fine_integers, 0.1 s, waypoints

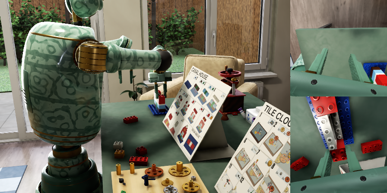R 504 62 94, -3 -14 -99, 97 -24 0, 30. L 418 322 130, -1 1 -100, 87 -50 -1, 48. Base. Camera -222 -1398 560, 38 88 -27, 91 -41 -4
50436,6157,9432,24002,18763,-1700,3042,41752,32239,13035,-27102,-15621,10,4842,0,0,0

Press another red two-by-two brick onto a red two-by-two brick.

50425,6202,9433,24015,18768,-1681,65,41730,32217,13030,-27110,-15664,-165,4842,-4,7,-4
